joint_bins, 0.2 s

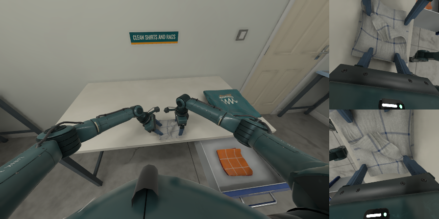R joints 56 23 -66 66 60 -84 -52, 539 -151 820, 0 4 -100, 100 0 0, 102. L joints 63 13 -88 56 103 -50 -62, 533 -35 819, 0 -60 -80, -100 1 0, 60. Torso joints 447. Base. Head -7 43. Camera 111 -10 1381, 73 -9 -68, -12 -99 0

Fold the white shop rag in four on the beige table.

130 131 131 135 130 124 130 230 128 128 128 128 128 128 128 139 128 128 128 128 128 128
